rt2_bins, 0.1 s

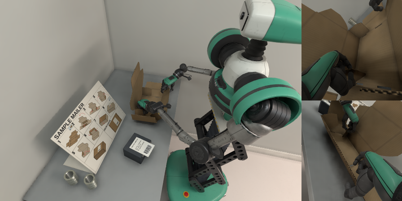R 278 -371 35, 22 15 -96, 81 53 27, 36, tips 15 12 112, 15 81 113, 6 44 74, -10 40 66, -22 39 60. L 441 -161 46, 33 -10 -94, -36 91 -22, 0, tips 15 -38 104, 19 -51 108, 7 -45 62, -10 -43 56, -22 -41 51. Base. Camera 370 601 878, 2 -72 -69, -100 -4 2

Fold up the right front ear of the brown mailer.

0 134 126 131 128 129 129 159 128 128 128 128 128 128 128 128 128 128 128 128 128 128 128 128 128 128 128 128 128 255 128 128 128 128 128 128 128 128 128 128 128 128 128 128 128 128 128 128
